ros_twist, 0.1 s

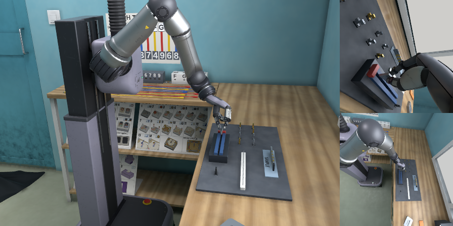R 469 -118 77, 5 -42 -91, 99 -11 10, 0, tips 14 33 104, 19 45 105, 6 37 63, -8 34 56. Base. Camera 565 -1156 537, -25 90 -37, 97 26 -3

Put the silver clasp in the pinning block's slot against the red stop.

twist: {linear: {x: -0.003, y: -0.001, z: -0.016}, angular: {x: 0.04, y: -0.30, z: -0.44}}
gripper: {position: 0.000}
thumb: {thumb_x: 0.000, thumb_y: 0.000, thumb_z: 0.000}
index: {index_x: 0.000, index_y: 0.000, index_z: 0.000}
middle: {middle_x: 0.000, middle_y: 0.000, middle_z: 0.000}
ring: {ring_x: 0.000, ring_y: 0.000, ring_z: 0.000}
cmd_vel: {linear: {x: 0.000, y: 0.000}, angular: {z: 0.00}}
